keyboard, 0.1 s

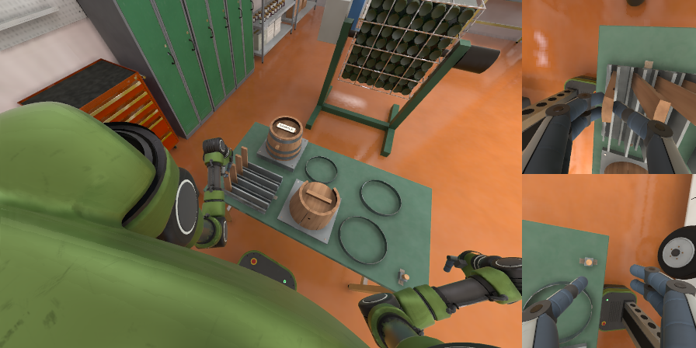R 694 739 -11, 11 94 -33, -26 -30 -92, 59, tips 0 -39 145, 12 37 146, -12 37 146. L -189 811 488, -10 97 -20, 45 23 86, 8, tips 0 12 145, 12 -14 146, -12 -14 147. Base. Camera 1003, 0 86 51, 100 0 0

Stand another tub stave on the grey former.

L> d13 r17 s3 e1 x8
